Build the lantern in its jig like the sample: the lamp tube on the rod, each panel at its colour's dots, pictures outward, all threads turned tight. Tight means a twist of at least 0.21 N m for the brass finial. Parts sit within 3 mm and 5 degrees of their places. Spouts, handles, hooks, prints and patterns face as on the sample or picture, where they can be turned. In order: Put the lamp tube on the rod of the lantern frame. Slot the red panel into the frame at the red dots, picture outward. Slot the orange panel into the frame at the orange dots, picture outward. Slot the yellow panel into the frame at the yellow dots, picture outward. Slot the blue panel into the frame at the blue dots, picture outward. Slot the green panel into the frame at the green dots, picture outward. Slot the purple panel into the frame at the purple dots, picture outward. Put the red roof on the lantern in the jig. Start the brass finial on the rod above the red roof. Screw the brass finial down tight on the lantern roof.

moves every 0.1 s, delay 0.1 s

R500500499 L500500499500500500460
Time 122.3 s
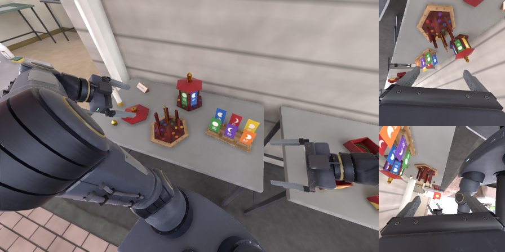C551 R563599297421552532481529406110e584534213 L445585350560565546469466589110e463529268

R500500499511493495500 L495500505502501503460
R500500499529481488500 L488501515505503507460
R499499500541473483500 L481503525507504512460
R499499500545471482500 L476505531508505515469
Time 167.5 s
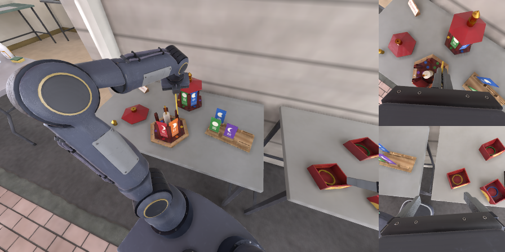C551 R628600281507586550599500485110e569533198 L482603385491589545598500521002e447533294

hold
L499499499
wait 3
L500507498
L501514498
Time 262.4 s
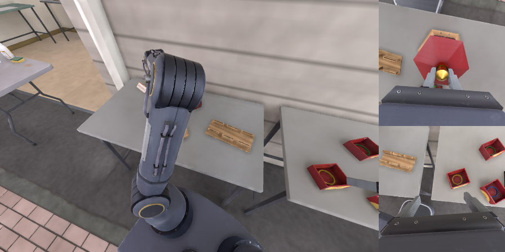C551 R628600281507586550599500485110e569533198 L468618378500600501403500524029e493537307

hold
hold
L499500499500524500500
L499500499500547500500
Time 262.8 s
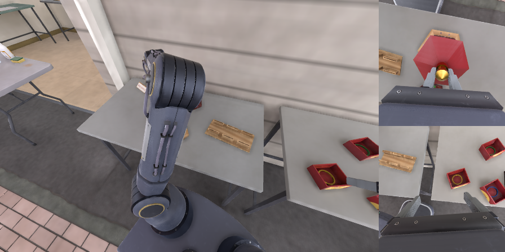C551 R628600281507586550599500485110e569533198 L468618378500600501407500536029e491536307

L499500499500557500500
L499500500500557500500
L499500500500558500500
L499500500500559500500
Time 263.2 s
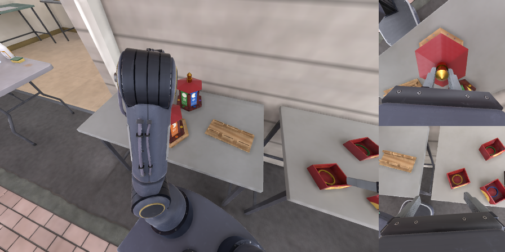C551 R628600281507586550599500485110e569533198 L468618378500600500452500588029e481533305

L499500500501561500500
L498500500501558500500
L498499501501536500500
L498499501500516500500
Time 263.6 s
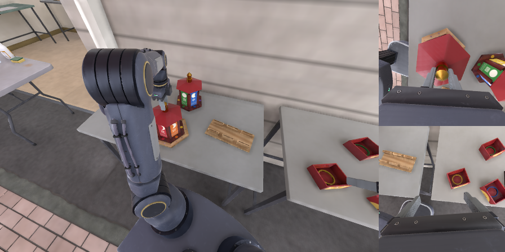C551 R628600281507586550599500485110e569533198 L468618378501600500527499596030e470532304

hold
hold
hold
L499499501501502500516
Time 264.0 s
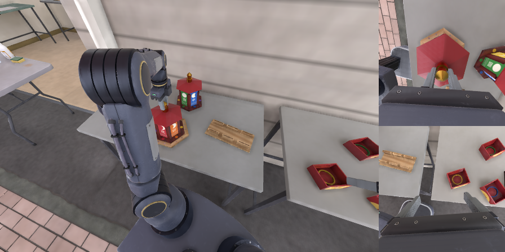C551 R628600281507586550599500485110e569533198 L468618378501600500533500594029e469532304

hold
hold
hold
L500500499500501500500
hold
